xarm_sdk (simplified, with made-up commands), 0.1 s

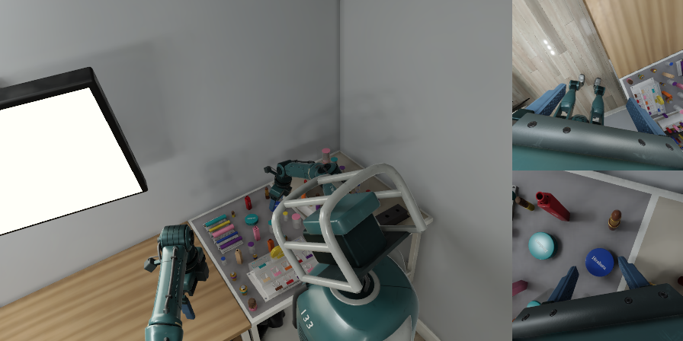R 352 -746 44, 30 -9 -95, -34 -94 -2, 73. L 415 -38 385, 0 0 -100, 0 -100 0, 110. Base. Camera 40 519 1253, 23 -75 -62, -97 -19 -13
right.set_servo_cartesian([351.6, -745.6, 43.8, -178.7, -18.0, -20.4])
right.set_gripper_position(562)
left.set_servo_cartesian([414.8, -38.2, 385.4, 180.0, 0.0, 0.1])
left.set_gripper_position(850)
base.move(0.0, 0.0, 0.0)

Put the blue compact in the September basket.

right.set_servo_cartesian([351.9, -745.8, 41.2, -179.0, -18.3, -20.5])
left.set_servo_cartesian([414.9, -38.2, 385.3, 180.0, 0.0, 0.0])
base.move(0.1, -0.2, 0.0)
